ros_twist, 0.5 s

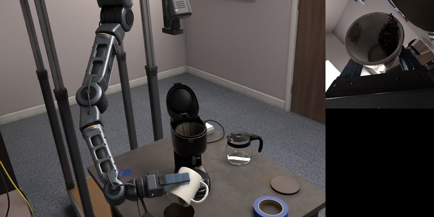R 900 -97 158, 37 93 -3, -56 20 -80, 80. Camera 1639 -557 819, -80 44 -41, 52 85 -9

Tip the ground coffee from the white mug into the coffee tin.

twist: {linear: {x: 0.019, y: -0.022, z: 0.019}, angular: {x: 0.40, y: 0.13, z: -0.28}}
gripper: {position: 0.070}
